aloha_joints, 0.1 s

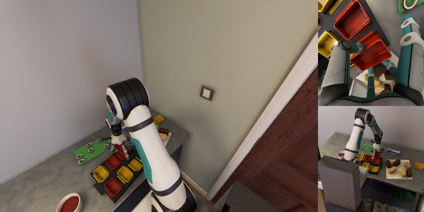R joints 7 31 113 0 36 76, 543 -60 102, 0 0 -100, 13 -99 0, 59, tips 0 -37 147, 98 -32 141, 22 30 146, -22 30 146, -98 -32 140. Torso joints 727. Base. Camera 3 125 866, 55 -56 -62, -71 -70 0
[0.124, 0.537, 1.972, -0.002, 0.631, 1.322, 0.37, 0.000, -0.037, 0.147, 0.098, -0.032, 0.141, 0.022, 0.030, 0.146, -0.022, 0.030, 0.146, -0.098, -0.032, 0.140, 0.727, 0.000, 0.000, 0.000]

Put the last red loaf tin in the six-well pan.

[0.124, 0.559, 1.968, -0.002, 0.612, 1.321, 0.27, 0.000, -0.032, 0.145, 0.098, -0.031, 0.141, 0.019, 0.026, 0.145, -0.020, 0.026, 0.145, -0.098, -0.032, 0.140, 0.727, 0.000, 0.000, 0.000]
